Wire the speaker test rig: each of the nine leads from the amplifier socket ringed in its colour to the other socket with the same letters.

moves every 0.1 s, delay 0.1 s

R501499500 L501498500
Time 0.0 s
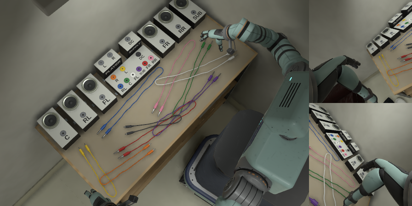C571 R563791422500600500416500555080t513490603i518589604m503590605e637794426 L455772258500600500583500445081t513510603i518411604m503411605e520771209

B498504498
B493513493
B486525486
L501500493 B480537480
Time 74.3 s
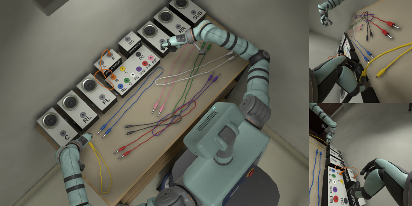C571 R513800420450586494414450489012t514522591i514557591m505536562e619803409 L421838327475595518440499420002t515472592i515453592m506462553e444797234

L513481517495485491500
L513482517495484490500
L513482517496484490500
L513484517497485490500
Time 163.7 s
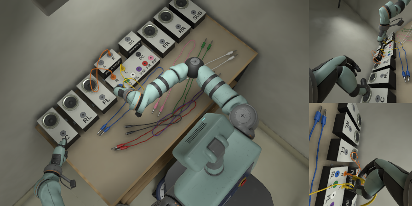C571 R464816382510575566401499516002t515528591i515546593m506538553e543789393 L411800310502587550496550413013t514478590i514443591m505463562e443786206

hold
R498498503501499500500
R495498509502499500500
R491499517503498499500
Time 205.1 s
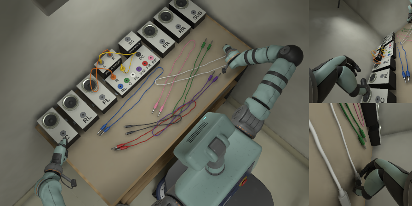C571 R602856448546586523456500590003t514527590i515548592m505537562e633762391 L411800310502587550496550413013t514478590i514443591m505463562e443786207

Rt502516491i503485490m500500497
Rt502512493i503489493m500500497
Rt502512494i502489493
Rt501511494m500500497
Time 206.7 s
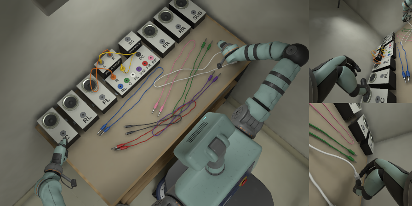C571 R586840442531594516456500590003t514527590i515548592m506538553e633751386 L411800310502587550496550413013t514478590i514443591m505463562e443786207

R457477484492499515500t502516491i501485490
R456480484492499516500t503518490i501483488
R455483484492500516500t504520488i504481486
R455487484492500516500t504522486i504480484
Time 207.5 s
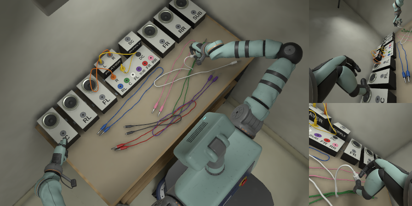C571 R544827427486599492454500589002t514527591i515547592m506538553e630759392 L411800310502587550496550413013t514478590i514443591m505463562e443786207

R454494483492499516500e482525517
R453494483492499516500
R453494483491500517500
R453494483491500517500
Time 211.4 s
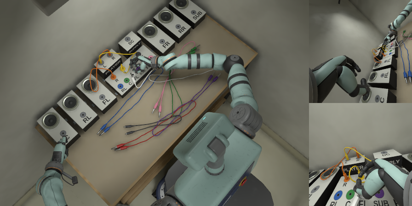C571 R472832412428551454447502585004t514527590i516550592m506537556e590805404 L411801313501588548502548412013t514478590i514443591m505463562e443785207

R514479500510490492500t500496500i499505500m500500505 L500503519497486495500
R515478499511490492500m500501503 L500503520497486495500
R515478499512490492500 L500504520497485494500
R514479498512489492500i500499500 L500504519498485494500
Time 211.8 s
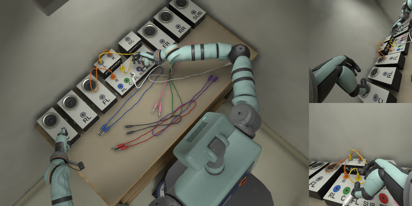C571 R478824412441567454436496576013t514521590i514558592m506536562e592789408 L410804322499590543525542413013t514478590i514443591m505463562e440779212

R514481498512490492500t500501500 L500504519498485494500
R514482498512490493500 L500504519498485494500
R514484498512490494500 L502504518499485494500
R514485497513491494500 L505505515500484493500
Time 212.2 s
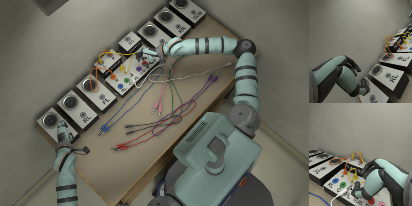C571 R485817412456580460424491564012t514522590i514557592m506536562e595779408 L410806330498592540548535420013t514478590i514443591m505463562e436780220

R514485498513491495500 L511507509500484493500
R514485498513491495500 L517508503500484493500
R515486498513492496500 L521509499501484493500
R515486497513492497500 L523510498501485493500
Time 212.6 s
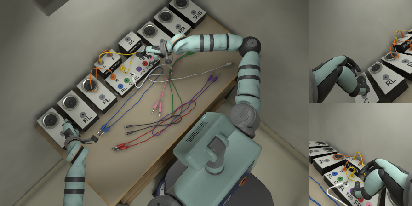C571 R491811412467590472415485551012t514522590i514557592m506536562e599773407 L415810334499592539569529434013t514478590i514443591m505463562e435783226

R514485497514492497500 L524510497502485493500
R514485498514492497500 L524511497502484493500
R515486497513492498500 L524511497502484493500
R515487497513492499500 L523511497503484493500
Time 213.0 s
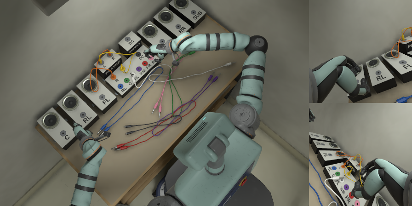C571 R497805412474596489409479536012t514522590i514557592m506536562e604769406 L425816333498591541585523453013t514478590i514443591m505463562e434788229

R514487498513493499500 L523511496503484494500
R512488498511494499500 L523510496503484494500
R508491498507496500500 L523510496504485494500
R505494498504498500500 L520509497504487496500
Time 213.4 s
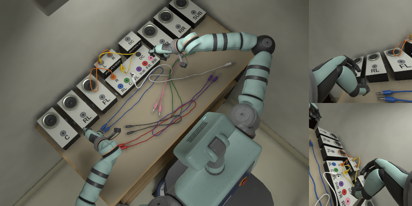C571 R503801411475597503406475523012t514522590i514557592m506536562e609765404 L435821332496589546596516476013t514478590i514443591m505463562e434794235

R503496499502499500500 L514506498503490497500
R501498499 L508503499501494498500e500504510
L504501499500497499500
hold
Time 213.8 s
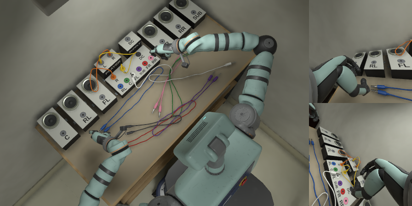C571 R504800411475597506406474521012t514522590i514557592m506536562e611765403 L440824332494587548599513489013t514478590i514443591m505463562e434799241

hold
hold
L500498499
hold
L499498498
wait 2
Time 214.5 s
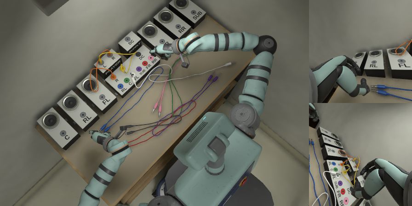C571 R504800411475597505406474521012t514522590i514557592m506536562e611765403 L440823331494587548599513489013t514478590i514443591m505463562e434798241

hold
hold
Re497510503 Le500501500
Re496521504
Re495527505
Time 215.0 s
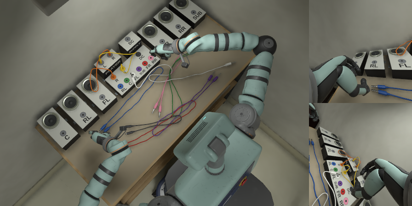C571 R504800411475597505406474521012t514522590i514557592m506536562e611766404 L440823331494587548599513489013t514478590i514443591m505463562e434798240

R500499499e495527504
Re492531504
Re491535503
Re488539502
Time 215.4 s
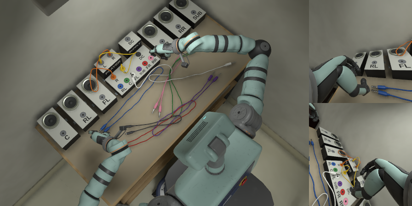C571 R504800411475597505406474521012t514522590i514557592m506536562e609778405 L440823331494587548599513489013t514478590i514443591m505463562e434798240

Re488532500
hold
R501498499
hold
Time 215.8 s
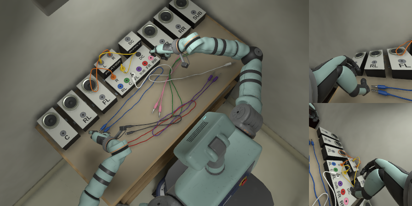C571 R504800411475597505406474521012t514522590i514557592m506536562e606790405 L440823331494587548599513489013t514478590i514443591m505463562e434798240

hold
hold
Re492514500
Re485529499
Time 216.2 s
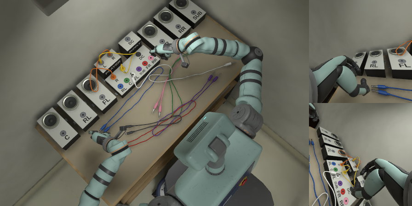C571 R504800411475597505406474521012t514522590i514557592m506536562e606790405 L440823331494587548599513489013t514478590i514443591m505463562e434798240

Re480536496
Re476536494
Re474535492
Re477527492
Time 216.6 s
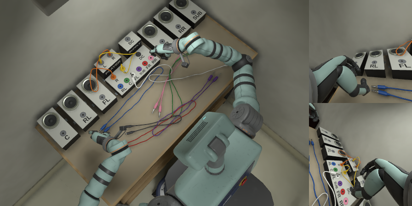C571 R504800412475597505406474521012t514522590i514557592m506536562e599803404 L440824331494587548599513489013t514478590i514443591m505463562e434798240

hold
hold
hold
hold
hold
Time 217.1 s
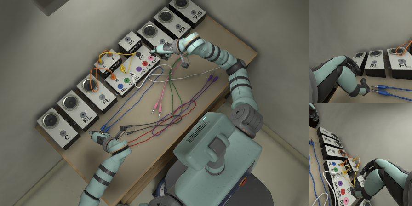C571 R504800411475597505406474521012t514522590i514557592m506536562e593810402 L440823331494587548599513489013t514478590i514443591m505463562e434798240

Re487512496
Re473525489
Re465529484
Re461526481
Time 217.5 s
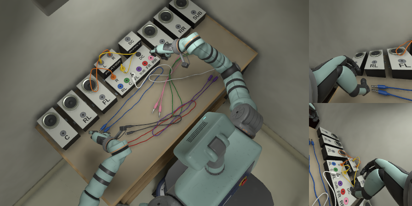C571 R504800412475597505406474521012t514522590i514557592m506536562e588815400 L440823331494587548599513489013t514478590i514443591m505463562e434798241

Re460523479
Re459519478
Re461514478
Re474507485
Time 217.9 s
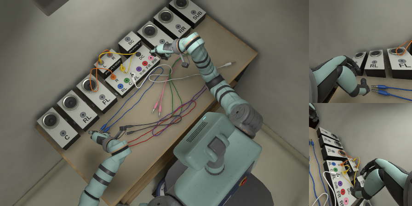C571 R504800411474597505406474521012t514522590i514557592m506536562e572825391 L440824331494587548599513489013t514478590i514443591m505463562e434798241

hold
hold
hold
hold
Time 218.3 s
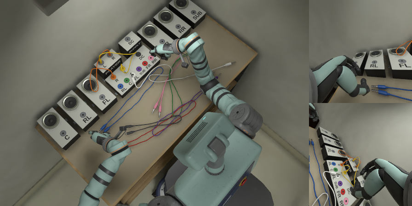C571 R504800411475597505406474521012t514522590i514557592m506536562e565827387 L440823331494587548599513489013t514478590i514443591m505463562e434798241

B499499500
B495493500
B489483500
B482473500
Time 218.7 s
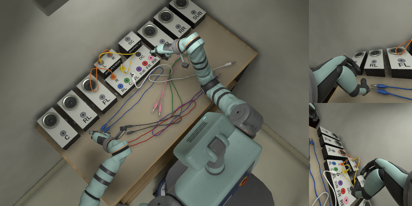C571 R505800411475597506406475521012t514522590i514557592m506536562e567827388 L441824331494587548599512489013t514478590i514443591m505463562e436798241

B476465499
B471458499
B468452500
B465449500
